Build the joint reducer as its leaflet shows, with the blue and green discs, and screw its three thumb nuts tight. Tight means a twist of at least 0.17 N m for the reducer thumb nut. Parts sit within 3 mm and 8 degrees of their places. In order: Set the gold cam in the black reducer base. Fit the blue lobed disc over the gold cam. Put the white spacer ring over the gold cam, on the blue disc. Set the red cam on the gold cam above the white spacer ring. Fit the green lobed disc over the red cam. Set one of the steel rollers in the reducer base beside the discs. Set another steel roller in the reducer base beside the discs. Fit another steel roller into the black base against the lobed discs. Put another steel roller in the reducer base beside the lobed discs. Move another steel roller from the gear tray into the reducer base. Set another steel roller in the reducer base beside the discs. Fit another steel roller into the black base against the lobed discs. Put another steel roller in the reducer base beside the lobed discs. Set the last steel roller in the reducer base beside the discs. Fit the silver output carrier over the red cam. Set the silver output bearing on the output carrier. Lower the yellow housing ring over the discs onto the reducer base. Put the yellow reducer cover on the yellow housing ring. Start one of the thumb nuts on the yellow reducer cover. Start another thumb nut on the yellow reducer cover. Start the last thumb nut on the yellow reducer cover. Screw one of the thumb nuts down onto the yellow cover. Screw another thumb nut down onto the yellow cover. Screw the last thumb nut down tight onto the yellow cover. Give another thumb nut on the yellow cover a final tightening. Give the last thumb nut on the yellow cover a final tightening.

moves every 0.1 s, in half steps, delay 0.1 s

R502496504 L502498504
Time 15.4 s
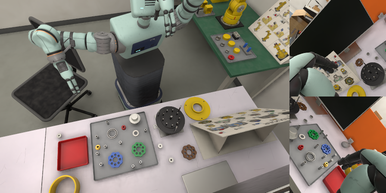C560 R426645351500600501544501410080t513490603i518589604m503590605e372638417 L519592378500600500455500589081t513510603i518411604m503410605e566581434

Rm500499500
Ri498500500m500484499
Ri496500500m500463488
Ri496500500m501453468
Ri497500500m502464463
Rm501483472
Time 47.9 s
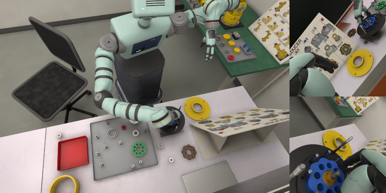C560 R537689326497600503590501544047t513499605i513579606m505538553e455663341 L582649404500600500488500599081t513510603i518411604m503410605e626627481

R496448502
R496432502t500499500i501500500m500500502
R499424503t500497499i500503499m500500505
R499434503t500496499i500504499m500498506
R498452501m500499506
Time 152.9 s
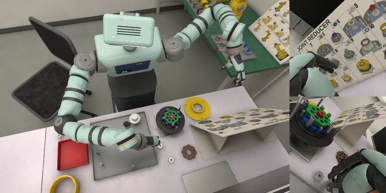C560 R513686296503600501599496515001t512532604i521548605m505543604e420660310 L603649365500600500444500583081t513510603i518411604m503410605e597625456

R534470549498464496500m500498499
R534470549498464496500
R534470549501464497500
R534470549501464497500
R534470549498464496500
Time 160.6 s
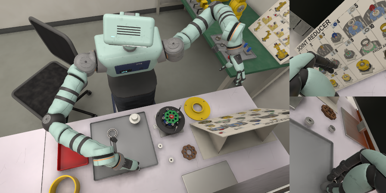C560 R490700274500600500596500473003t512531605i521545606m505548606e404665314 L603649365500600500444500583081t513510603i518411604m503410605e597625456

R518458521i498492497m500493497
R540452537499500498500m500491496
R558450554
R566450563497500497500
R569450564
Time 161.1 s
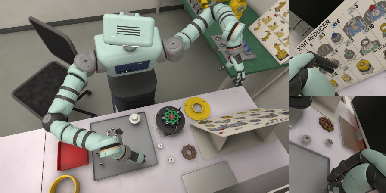C560 R498690281501600500596499472000t512534604i521543605m506550606e408659312 L603649365500600500444500583081t513510603i518411604m503410605e597625456

R568450563498500496500
R568450563
R566450563498500496500
R566450563t502511496i498496498m499492496
R566450563498500496500t502512496i498495498m499491496
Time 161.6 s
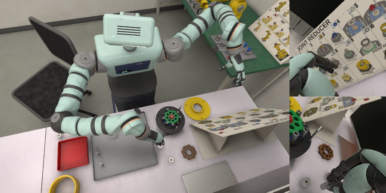C560 R518677298503600497596496472000t512534604i521543605m506550606e422650309 L603649365500600500444500583081t513510603i518411604m503410605e597625456

R566450563498502496500t502511497i498496499
R566452563498502496500t502511496m500490495
R565460561498500496500t502512495i498494498
R558494554498500496500m500491496
R547526545497500497500t502513495
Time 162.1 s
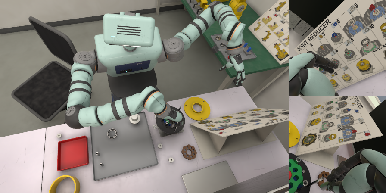C560 R537665315505600496596494471001t513533604i520544606m506550606e441639311 L603649365500600500444500583081t513510603i518411604m503410605e597625456

R524542527i499495498
R507540510
R500524504
hold
hold
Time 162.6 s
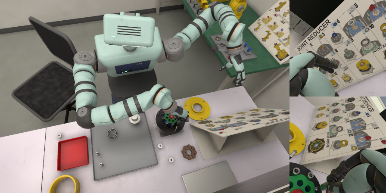C560 R544674321506600494595493471000t512534604i520542605m506550606e448644312 L603649365500600500444500583081t513510603i518411604m503410605e597625456

hold
R494506502499500494500
R492512506497500488500i499497499m499490495
R493508505
R497504503
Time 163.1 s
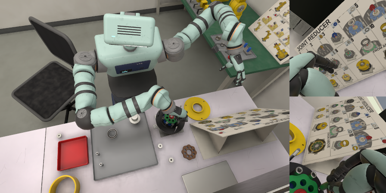C560 R544676321510599494595488471000t513534604i520542605m506550606e446647311 L603649365500600500444500583081t513510603i518411604m503410605e597625456

Rt502508497i499499499m499491495
R497498503
R496498502
R496502502m500491496
R498510501
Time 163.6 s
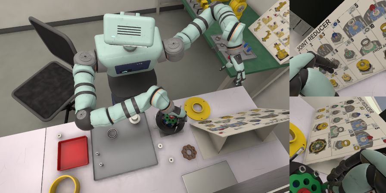C560 R544677322511599493595487471000t514534604i521544605m505549605e446647311 L603649365500600500444500583081t513510603i518411604m503410605e597625456

R498516501t500508498i499497499
R498516501
R497514503
R497508503
hold
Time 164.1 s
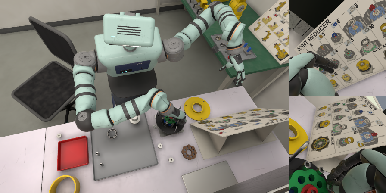C560 R544682322511599493595487471000t514534605i521543605m505549605e446650311 L603649365500600500444500583081t513510603i518411604m503410605e597625456

hold
Rt500506498i499498500m500494497
R498498501500498500500t500502499i500499500m500498499
Rt500499500i500501500m500501500
Rt500498500m500501500
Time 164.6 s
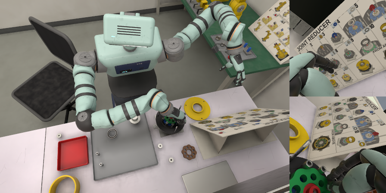C560 R544682322511599493595488472001t514533605i521544606m505550606e446651311 L603649365500600500444500583081t513510603i518411604m503410605e597625456

Rt500498500i500503500m500501500
Rt500497500i500503500m500502500
R498494501t500493500i501508500m500505499
R496488502t500490500i500513500m500508499
R494468502500502500500t500490500i499509500m500505500
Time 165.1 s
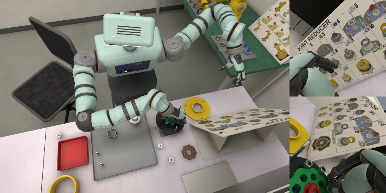C560 R544682322511599493595488472007t513530604i521547605m505554606e446651311 L603649365500600500444500583081t513510603i518411604m503410605e597625456

R487450499t499495500i499504500m501501500
R460450487500504500500t499499500i499500500m501497500
R430462478503506501500t500501500 L496496502
R411486470503508503500t500502500m500498500
R403506467503508503500
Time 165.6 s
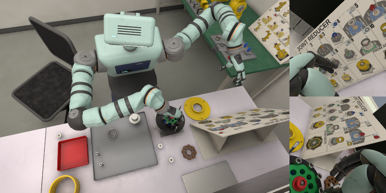C560 R535672319511599494594488469021t513522604i520556605m506556605e438644310 L603649365500600500444500583081t513510603i518411604m503410605e597625456

R401516466503508503500
R402518468503508503500
R403516467502508506500
R401516466502508506500
R401516466504508505500
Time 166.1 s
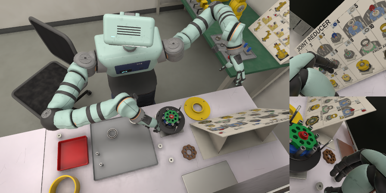C560 R509676310508600495592491462019t513524604i520555605m506555605e411647311 L603649365500600500444500583081t513510603i518411604m503410605e597625456

R401518466504508505500
R401518466502508504500
R401518466502510504500
R402516468504510505500
R403516467504508505500
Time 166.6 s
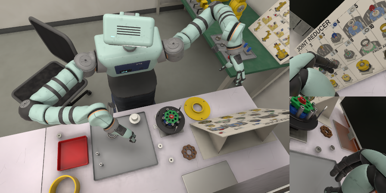C560 R482682300505600497589494454019t513524604i520555605m506555605e386647322 L603649365500600500444500583081t513510603i518411604m503410605e597625456

R403516467502508504500
R403516467502508504500
R406516468502508504500
R413516469502508504500
R437520479502506504500
